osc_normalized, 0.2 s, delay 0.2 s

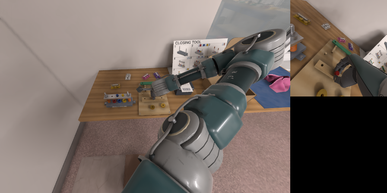R 295 -460 50, 0 0 -100, 63 -77 0, 12, tips 15 33 124, 24 60 126, 6 60 126, -10 40 66, -22 39 59. Base. Head -54 50. Camera 80 -92 570, 39 -50 -77, -80 -59 -2

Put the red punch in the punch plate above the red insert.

[0.000, 0.000, 0.000, 0.000, 0.000, 0.000, 1.00, 0.006, 0.049, -0.019, -0.006, -0.008, -0.011, 0.000, -0.007, -0.014, 0.000, 0.000, -0.016, 0.002, -0.002, -0.010, 0.000, 0.000, 0.000, 0.000, 0.000]
